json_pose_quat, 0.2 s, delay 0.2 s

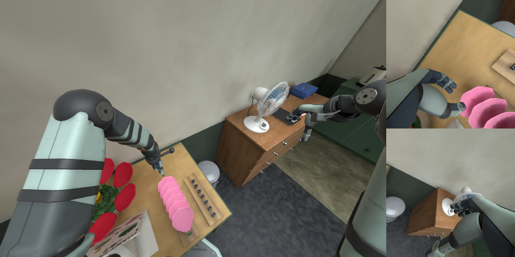R 454 -332 521, 0 0 -100, 100 0 0, 81, tips 13 -10 103, 18 89 104, 3 90 105, -11 90 102. L 439 174 196, -46 -30 -84, -69 -47 55, 30, tips 13 -19 105, 20 -61 105, 5 -60 105, -8 -34 55. Base. Camera 136 3 826, 71 2 -71, 3 -100 0
{"right": {"position": [0.454, -0.332, 0.521], "rotation": [0.001, -0.707, -0.707, 0.000], "gripper": 0.081, "thumb": [0.013, -0.010, 0.103], "index": [0.018, 0.089, 0.104], "middle": [0.003, 0.090, 0.105], "ring": [-0.011, 0.090, 0.102]}, "left": {"position": [0.439, 0.174, 0.196], "rotation": [0.252, 0.846, -0.449, -0.137], "gripper": 0.030, "thumb": [0.013, -0.019, 0.105], "index": [0.020, -0.061, 0.105], "middle": [0.005, -0.060, 0.105], "ring": [-0.008, -0.034, 0.055]}, "base": [0.000, 0.000, 0.000]}

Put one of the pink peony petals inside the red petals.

{"right": {"position": [0.454, -0.332, 0.520]}, "left": {"position": [0.422, 0.166, 0.155], "rotation": [0.254, 0.844, -0.452, -0.142], "gripper": 0.015, "thumb": [0.013, -0.026, 0.105], "index": [0.020, -0.054, 0.105], "middle": [0.005, -0.052, 0.105]}}
